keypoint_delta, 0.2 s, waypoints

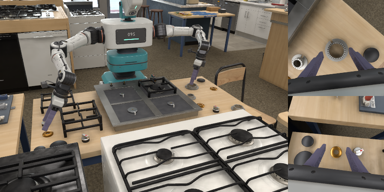R -468 661 1010, -48 87 -15, -30 0 95, 71. L 358 673 1607, -16 98 7, 38 -1 92, 90. Base. Camera 1529, 1 45 89, 100 -2 0

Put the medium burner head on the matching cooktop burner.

R499498502501500499501501499 L500499502499500499499500499 B498500500
